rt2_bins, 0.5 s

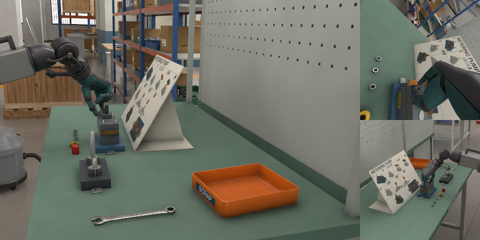R 617 383 106, 24 -10 -96, 38 92 0, 10, tips 15 27 122, 15 68 123, 6 36 87, -9 32 79, -18 32 70. Base. Camera 848 -760 388, 3 96 -26, 100 -2 3

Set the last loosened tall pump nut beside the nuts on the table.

0 128 128 128 128 128 128 251 128 134 128 128 125 127 128 128 128 128 128 128 128 128 128 128 128 128
